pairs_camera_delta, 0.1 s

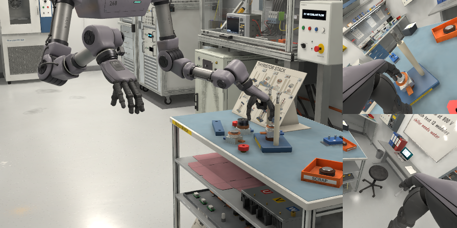R -134 -26 1477, 1 97 25, 71 17 -69, 96, tips 15 -12 123, 26 105 124, 5 106 125, -16 106 122, -40 102 103. L 365 14 2056, 1 96 26, -100 1 3, 70, tips 15 -4 124, 24 -89 125, 5 -89 126, -11 -40 66, -27 -38 59. Base. Camera 657, -1 -97 -25

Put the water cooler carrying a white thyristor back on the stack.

R: position x=+0 y=+0 z=+0 | L: position x=-32 y=+3 z=+8 rotation rx=+3.9 ry=+12.2 rz=+2.6 grip=+2 thumb thumb_x=+0 thumb_y=+1 thumb_z=+0 index index_x=+0 index_y=-1 index_z=+0 middle middle_x=+0 middle_y=-1 middle_z=+0 ring ring_x=+0 ring_y=+1 ring_z=+0 little little_x=+0 little_y=+0 little_z=+0 | base forward=+0 left=+0 turn_left=+0.0
